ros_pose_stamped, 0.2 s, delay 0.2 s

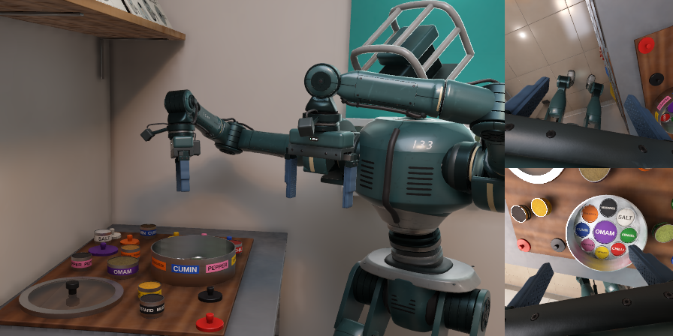R 362 -444 1095, 10 16 -98, -63 -76 -19, 110. L 460 4 1153, 0 0 -100, 0 -100 0, 110. Base. Camera 1338 535 1361, -78 -61 -15, -62 79 3
right_pose: {position: {x: 0.3617, y: -0.4438, z: 1.0953}, orientation: {x: -0.937, y: 0.337, z: -0.021, w: 0.094}}
right_gripper: {position: 0.1100}
left_pose: {position: {x: 0.4601, y: 0.0039, z: 1.1534}, orientation: {x: 1.000, y: 0.001, z: 0.000, w: 0.000}}
left_gripper: {position: 0.1100}
base: {forward: 0.0000, left: 0.0000, turn_left: 0.000}

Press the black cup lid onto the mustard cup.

right_pose: {position: {x: 0.3916, y: -0.3952, z: 1.0541}, orientation: {x: -0.923, y: 0.367, z: 0.008, w: 0.117}}
left_pose: {position: {x: 0.4601, y: 0.0039, z: 1.1536}, orientation: {x: 1.000, y: 0.001, z: 0.000, w: 0.000}}
base: {forward: 0.0002, left: -0.0002, turn_left: 0.000}
